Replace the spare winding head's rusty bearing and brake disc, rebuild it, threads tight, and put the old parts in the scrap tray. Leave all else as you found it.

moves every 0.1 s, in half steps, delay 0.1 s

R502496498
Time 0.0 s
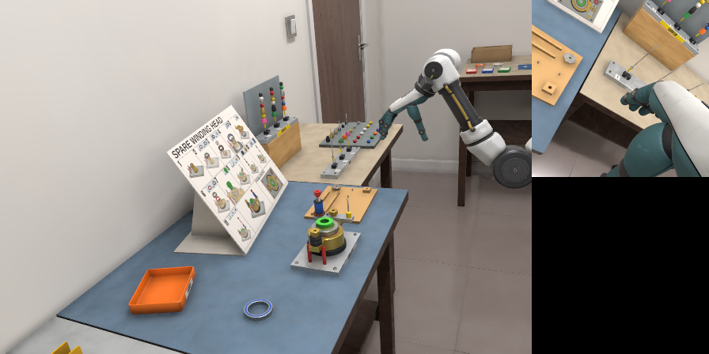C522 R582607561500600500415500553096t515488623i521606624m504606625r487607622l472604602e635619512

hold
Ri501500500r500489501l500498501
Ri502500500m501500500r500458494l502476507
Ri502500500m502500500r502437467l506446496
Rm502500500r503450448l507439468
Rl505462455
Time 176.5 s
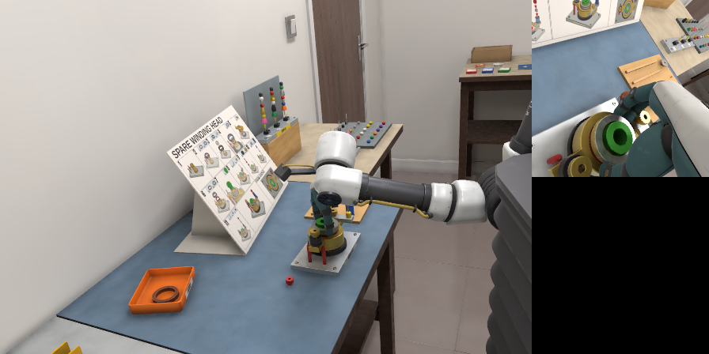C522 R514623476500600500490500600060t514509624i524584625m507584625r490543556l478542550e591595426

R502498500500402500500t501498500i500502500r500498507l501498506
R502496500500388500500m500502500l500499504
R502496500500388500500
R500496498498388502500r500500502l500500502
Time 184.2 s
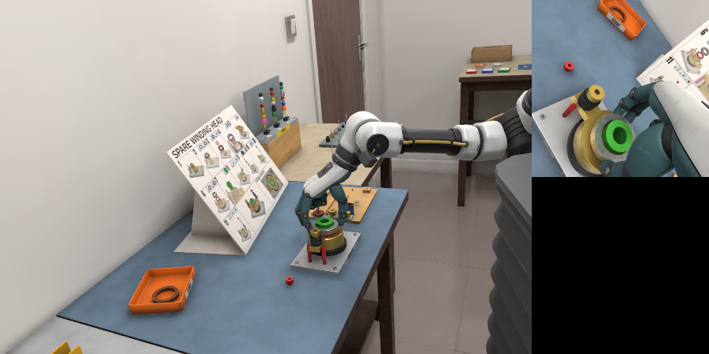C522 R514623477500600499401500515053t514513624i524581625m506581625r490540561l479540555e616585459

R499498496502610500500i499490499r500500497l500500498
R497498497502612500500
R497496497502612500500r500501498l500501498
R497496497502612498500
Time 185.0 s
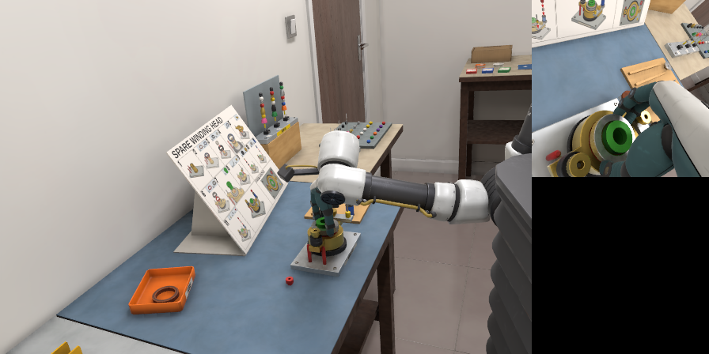C522 R514624477500600500490500600053t513513624i524581625m506580625r490542556l478541552e590595426

Rt505518497r500502499l500500499
hold
Rt502511499i500494500m500495499r500501500
R497496497500502500500t500502500i500499500m500499500r500499500l500500501
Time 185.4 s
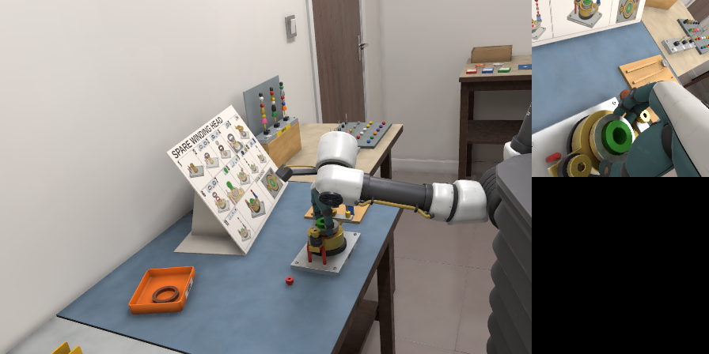C522 R514624477500600500491500600053t515513624i524581625m506580625r490543556l478541551e590595426

Rt499498500i500502500m500502500
R497496497500500500500t499496500i500504500m500504500r500499500
R497496497500482500500t500494500i500506500m500506500r500499502l501500501
R500498498500442500500t501495500m500505500l500500501
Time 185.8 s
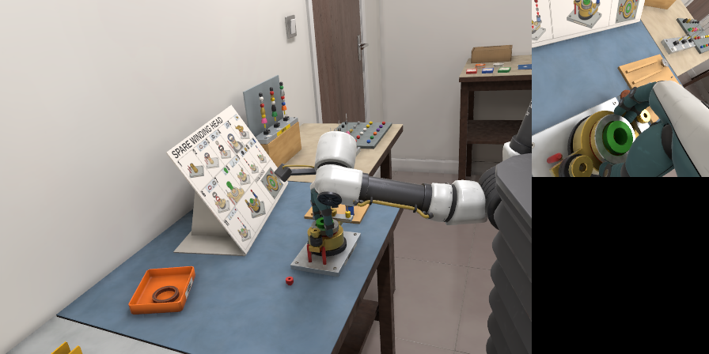C522 R514623476500600500487500599062t513509624i524586626m506585625r490542556l478541552e590595426

R502498500500406500500t501497500i500502500r500499505l501498503
R504496501500390500500m500501500l500499503
R504496499500388500500t501500500l501498505
R502496498498390502500r500500502
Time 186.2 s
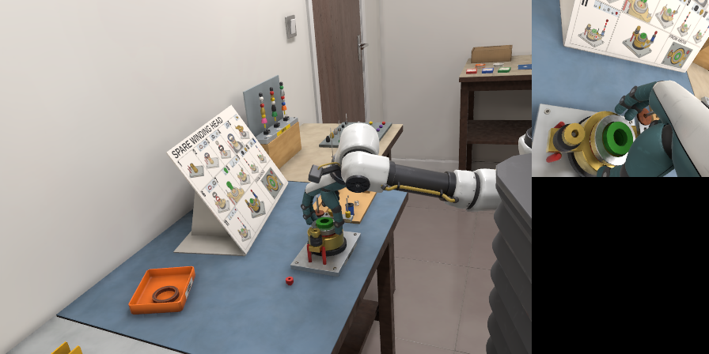C522 R514623477501600500425501566067t514506624i524588626m506587625r490541561l478540556e607594440

R499498496498392502500t501509500i500493500m500492500r500500505l501499504
R499498496498394500500t500511500i500489500m500489500
R500496498498398500500t500502500i499500500m500499500r500500503
R500496498498400500500t500506500i499499500m500498500r500500499l500500499
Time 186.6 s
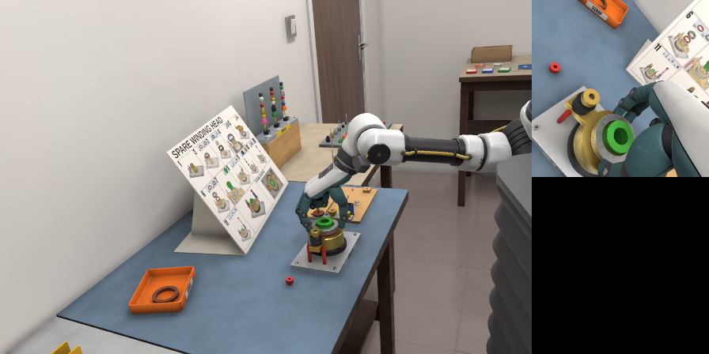C522 R514624477501600500400501498056t515511624i524582626m506582626r490540566l479539560e616583463

R500496498498402500500t500513499i499496500m500495499r500500497l500500497
R500494498498430502500t500517498i500492499m500492498l501500497
Rm500492498r500500497l501501497
R498496498500520500500t500518497i500491499m500490498r500500497
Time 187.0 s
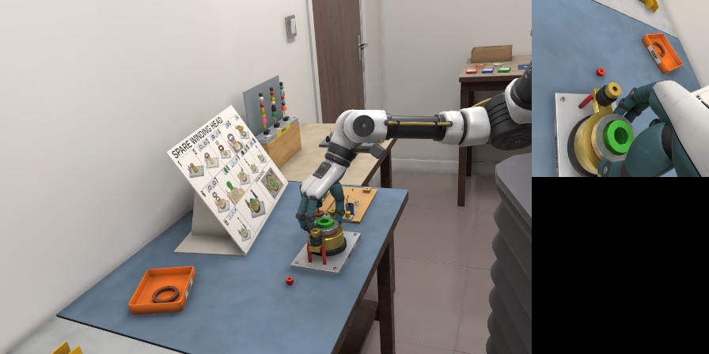C522 R514624477500600500412500452054t516513624i524582625m506582625r490540563l479539556e612576472

R498496498500564498500l500500498
R500496498500590500500r500500497l500500498
R500496498500600502500l500500498
R499496496502602502500
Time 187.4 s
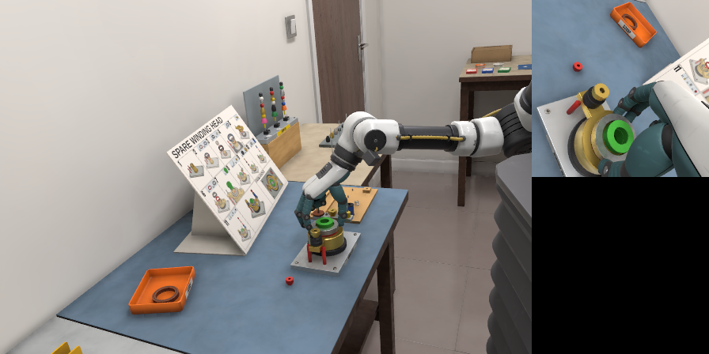C522 R514624477500600500400500504053t516513624i524581625m506581625r490540559l479540554e616583462

R498496498502608500500r500501498l500501498
R498496498502610500500
R498496498502612500500
R498496498502612498500r499501499l500501499
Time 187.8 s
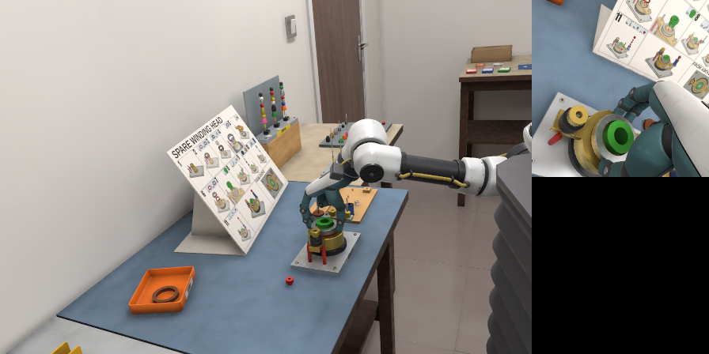C522 R514624476500600499432500573053t515513624i524581625m506581625r491541557l479540552e606595437

R498496498502612498500
R498494498502600500500t501512499i499495500m500494499
R500494498502560500500t500503500i500499500m500499500r501500500l500499500
R500494498502522498500t501498500i500502500m500501500r501499501
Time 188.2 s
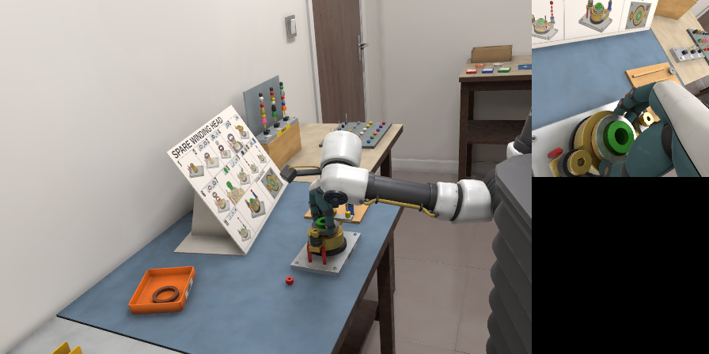C522 R514624476499600500490500599054t514512624i524581626m506582626r490542557l478541551e591595426

Rt501497500i500504500m500503500
R502496498500486500500t501494500i500506500m500506500l501500501
R502498498500446500500m500505500r500499502
R502500500500408498500t500497500i500502500m500502500r499501505l501499505
